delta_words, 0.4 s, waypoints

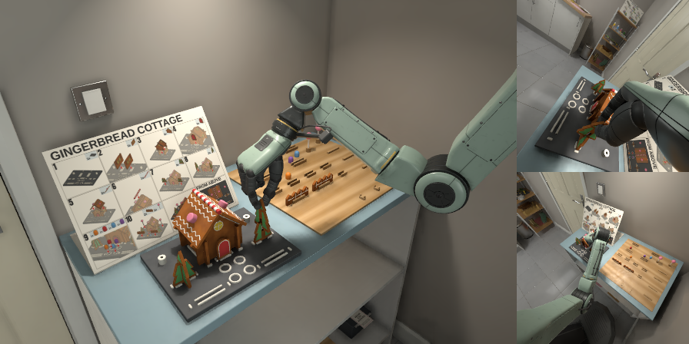R -13 505 736, -6 100 -4, -87 -7 -49, 0, tips 19 45 148, 22 66 150, 8 54 76, -13 52 68. Camera 631, -2 50 87, 100 4 0

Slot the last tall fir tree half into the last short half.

R right 1 down 10 near 1t501509497i501493498m500500500r500500500
